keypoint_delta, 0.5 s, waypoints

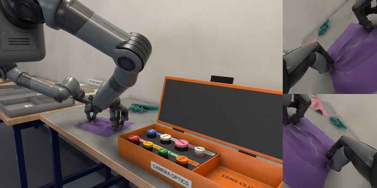R -114 380 1030, 1 100 1, 42 -1 91, 13, tips 17 20 124, 24 50 125, 6 49 125, -13 40 67. L -259 379 1139, 1 100 1, -70 2 -72, 1, tips 16 -30 125, 23 -47 124, 6 -49 125, -13 -41 67. Camera 397, 0 21 98, 100 0 0

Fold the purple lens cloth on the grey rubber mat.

R500503499506499512494499488t501517498i500496498m500494497r500500495 L500503501504499504497500497t501485496i500505498m500506497r500500495
